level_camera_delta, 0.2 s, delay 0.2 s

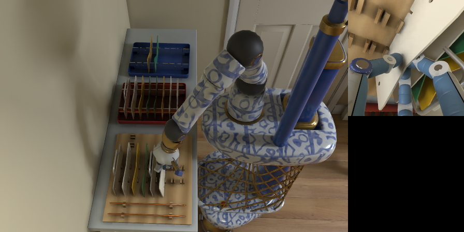R -67 1072 572, -24 97 1, -97 -24 3, 0, tips 0 -14 146, 5 1 145, -6 1 145. Base. Camera 1143, -1 80 60, 100 2 0

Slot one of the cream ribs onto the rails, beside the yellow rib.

R500467500500500498521t500521488i474487477m525487478 B500500500
